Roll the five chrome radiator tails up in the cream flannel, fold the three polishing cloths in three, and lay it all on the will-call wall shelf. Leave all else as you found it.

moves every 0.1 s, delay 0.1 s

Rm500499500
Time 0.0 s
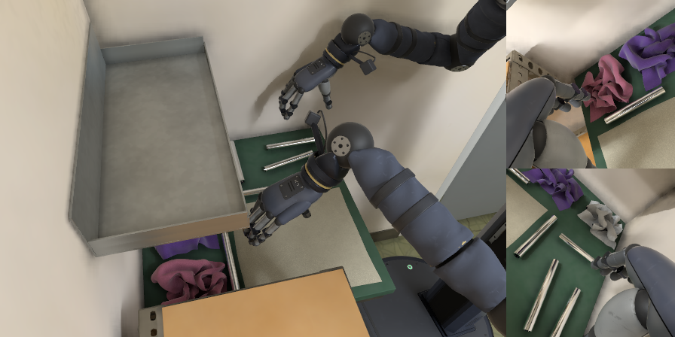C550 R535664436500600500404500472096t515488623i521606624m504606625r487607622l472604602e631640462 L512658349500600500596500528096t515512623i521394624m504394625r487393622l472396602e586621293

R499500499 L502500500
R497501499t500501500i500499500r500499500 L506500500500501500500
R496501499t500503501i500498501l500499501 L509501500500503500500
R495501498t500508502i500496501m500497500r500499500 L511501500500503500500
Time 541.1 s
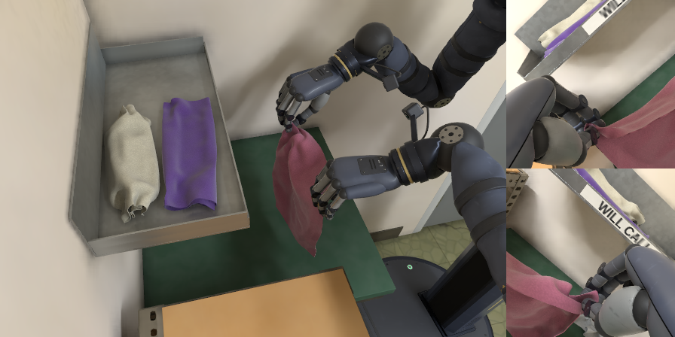C550 R521638394467593486414464463000t514547621i519558625m503555624r487552622l472555609e613651440 L532639347464593499593536502000t516449620i524443626m504448624r488451622l473449609e586601268

hold
hold
hold
hold
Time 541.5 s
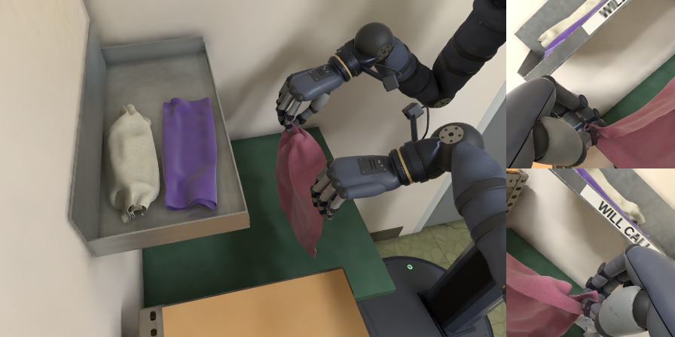C550 R521638394467593486414464463000t514547621i519558625m503555624r487552622l472555609e613651440 L532639347464593499593536502000t516449620i524443626m504448624r488451622l473449609e586601268

hold
hold
hold
hold
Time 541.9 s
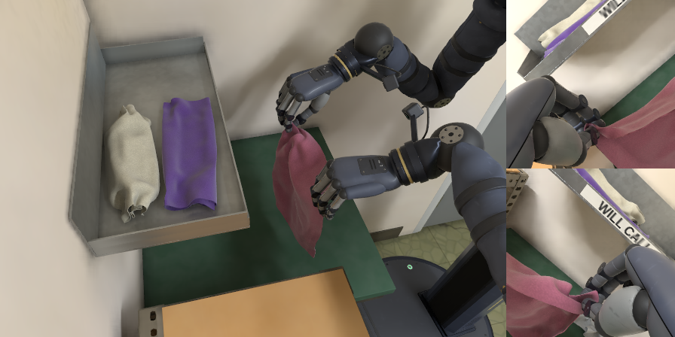C550 R521638394467593486414464463000t514547621i519558625m503555624r487552622l472555609e613651440 L532639347464593499593536502000t516449620i524443626m504448624r488451622l473449609e586601268

hold
hold
hold
hold
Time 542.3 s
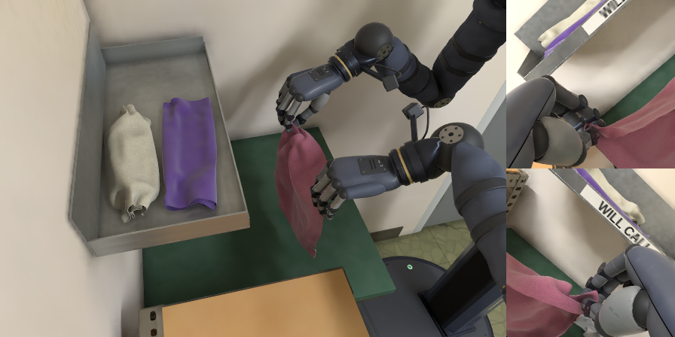C550 R521638394467593486414464463000t514547621i519558625m503555624r487552622l472555609e613651439 L532639347464593499593536502000t516449620i524443626m504448624r488451622l473449609e586601268

hold
hold
hold
hold
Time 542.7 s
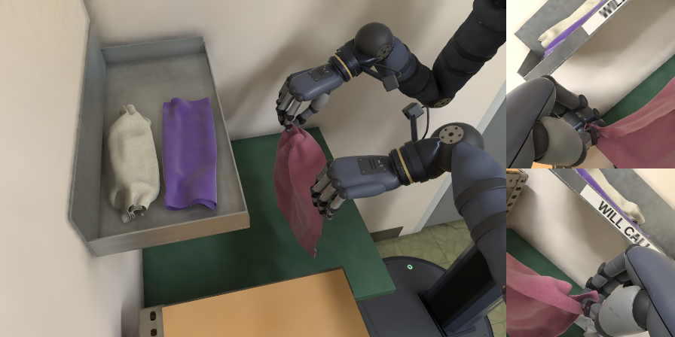C550 R521638394467593486414464463000t514547621i519558625m503555624r487552622l472555609e613651439 L532639347464593499593536502000t516449620i524443626m504448624r488451622l473449609e586601268

hold
hold
hold
hold
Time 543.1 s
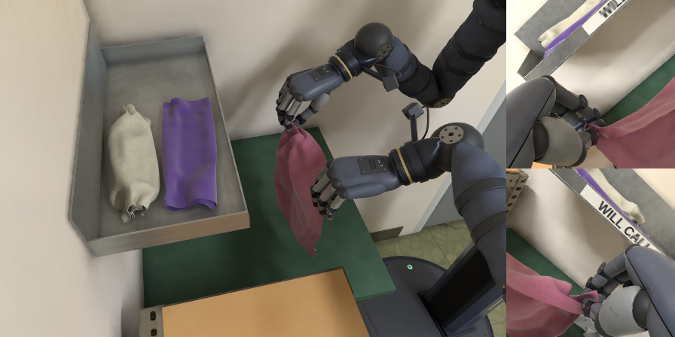C550 R521638394467593486414464463000t514547621i519558625m503555624r487552622l472555609e613651440 L532639347464593499593536502000t516449620i524443626m504448624r488451622l473449609e586601268

hold
hold
hold
hold
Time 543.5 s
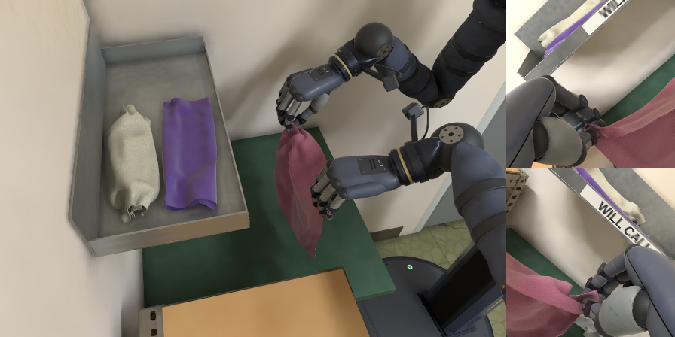C550 R521638394467593486414464463000t514547621i519558625m503555624r487552622l472555609e613651440 L532639347464593499593536502000t516449620i524443626m504448624r488451622l473449609e586601268

hold
hold
hold
hold
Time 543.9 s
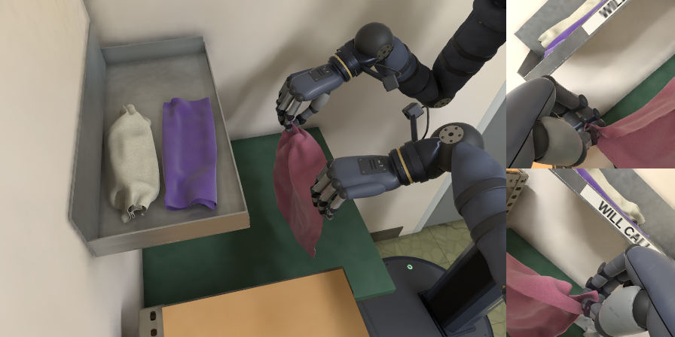C550 R521638394467593486414464463000t514547621i519558625m503555624r487552622l472555609e613651440 L532639347464593499593536502000t516449620i524443626m504448624r488451622l473449609e586601268

hold
hold
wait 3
R501502500 L501502500
R501504501500500499500 L502503500500500499500
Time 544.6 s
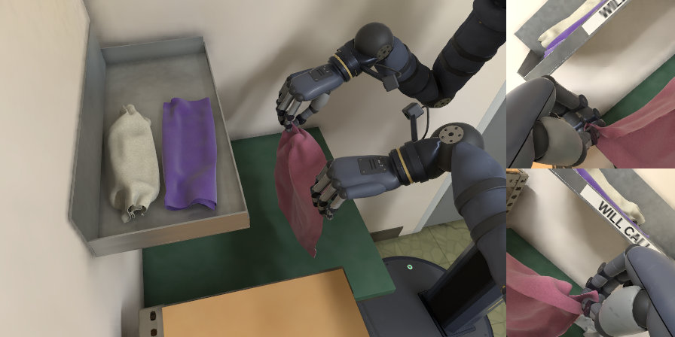C550 R521638394467593486414464463000t514547621i519558625m503555624r487552622l472555609e613651440 L532639347464593499593536502000t516449620i524443626m504448624r488451622l473449609e586602268

R502505502 L503505500
R502506504501500498500 L503506501500500498500
R503508504 L504508501
R503509504501500498500 L504509501500500498500
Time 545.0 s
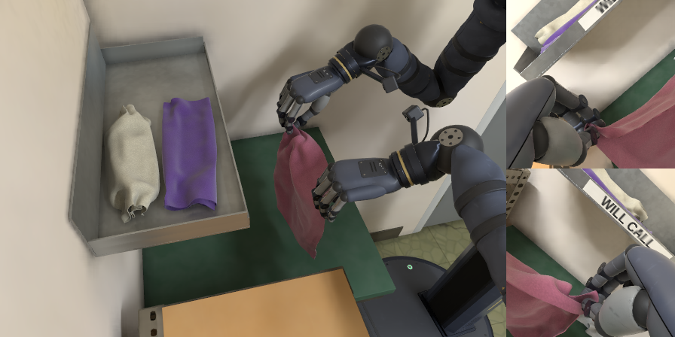C550 R522641395469594487414466463000t514547621i519558625m503555624r487552622l472555609e614651440 L533641347466594499594534502000t516449620i524443626m504448624r488451622l473449609e586603268

R502510504501500498500 L504510500500500498500
R501511504501500498500 L502511500500500498500
R498512502501500497500 L498512499500499497500
R494512500501500497500 L495512498500500497500e500500501
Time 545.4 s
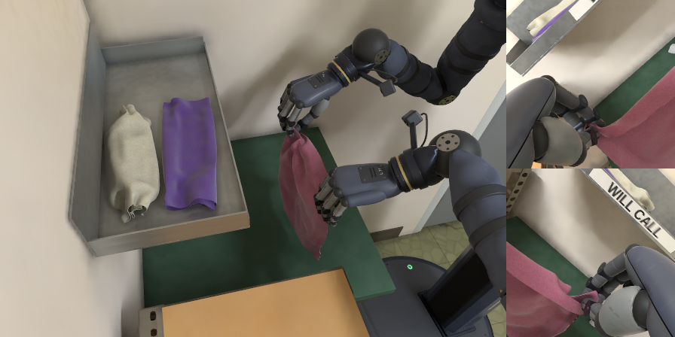C550 R523645397471595488413469463000t514547621i519558625m503555624r487552622l472555609e617650442 L534645348469595499595531502000t516449620i524443626m504448624r488451622l473449609e587605268

R492513499501500498500 L492512498500500497500e500499500
R491513498501500498500 L491513498500500497500e500501501
R491512498501500498500 L492513498501500498500e500501501
R491511498501500498500 L491512498501500498500e500502501
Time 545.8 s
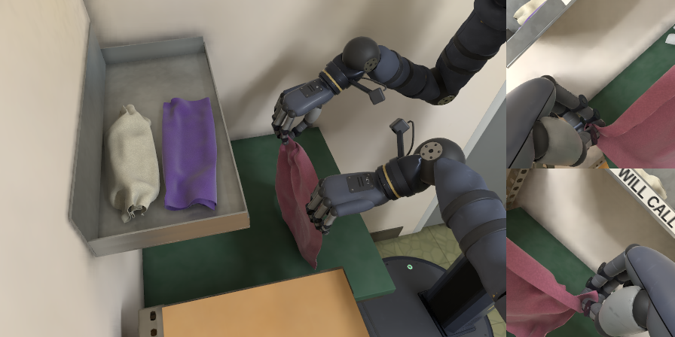C550 R519651397475596489411473462000t514547621i519558625m503555624r487552622l472555609e615650441 L531651347473596499596527502000t516449620i524443626m504448624r488451622l473449609e587605269

R491511498501500498500 L490511498500500498500
R490511498501500498500 L490511498500500498500
R489510498 L489510497500500498500
R489510497500500499500 L489509497
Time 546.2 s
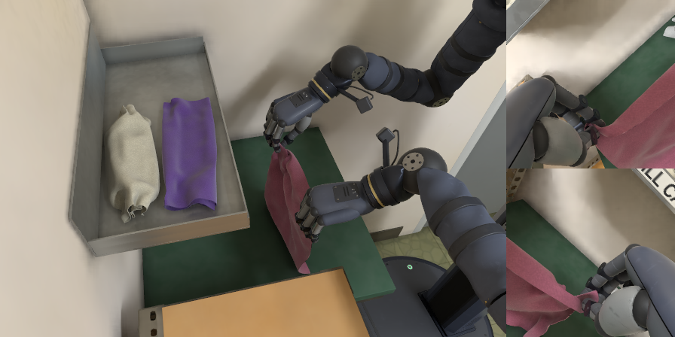C550 R515656396479597491411477462000t514547621i519558625m503555624r487552622l472555609e611650440 L527656346477597499597523503000t516449620i524443626m504448624r488451622l473449609e587606269

R489510497501500498500 L489509497500500499500
R489510497 L489510497500500498500
R489510497500500499500 L489510497
R488509497500500499500 L489510497500500499500
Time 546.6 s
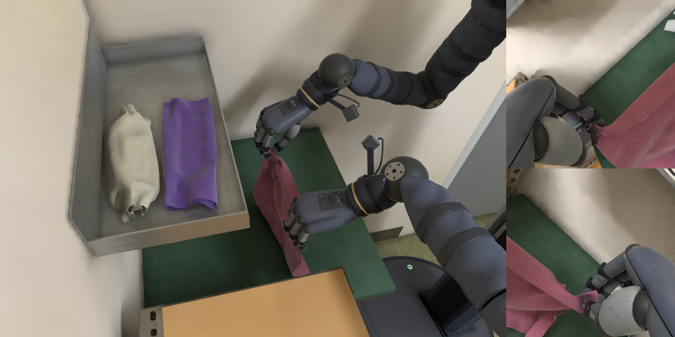C550 R510661394481598492410479461000t514547621i519558625m503555624r487552622l472555609e607650438 L521661344480598499598520503000t516449620i524443626m504448624r488451622l473449609e587607271

R489510497501500498500 L489510497500500499500
R489510497 L489510497500500498500
R489509498500500499500 L489509498e497498504
R490508498500500499500 L490508498500500499500
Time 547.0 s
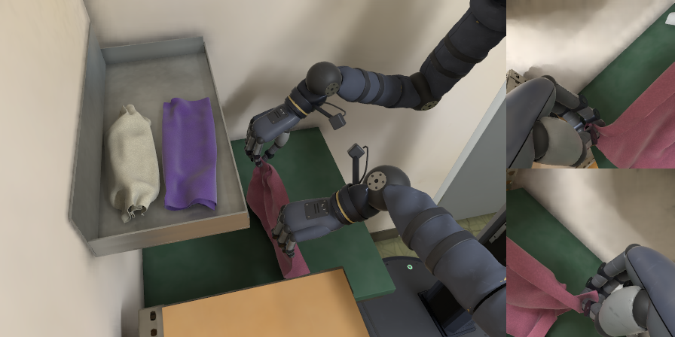C550 R505665393483598493410482461000t514547621i519558625m503555624r487552622l472555609e603650436 L517665343482598499598518502000t516449620i524443626m504448624r488451622l473449609e586608272

R491508498501500499500 L491508498500500499500
R492507498 L492508498
R493506498500500499500 L493506498501500499500
R495505498 L495505498
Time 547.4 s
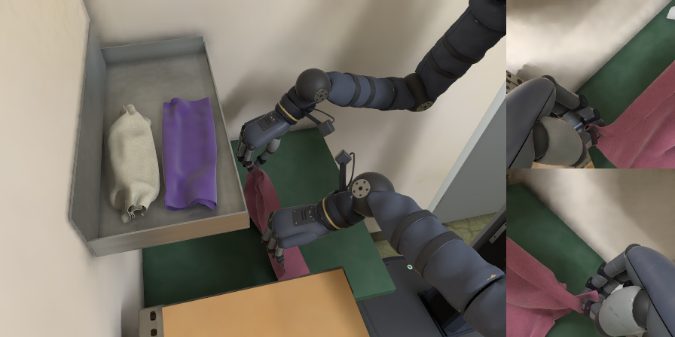C550 R501669392485599493409483461000t514547621i519558625m503555624r487552622l472555609e600650435 L513669343483599499599517502000t516449620i524443626m504448624r488451622l473449609e585608274

R496504499 L496504499
R497503500501500500500 L497503499
R498501500 L498501499
hold
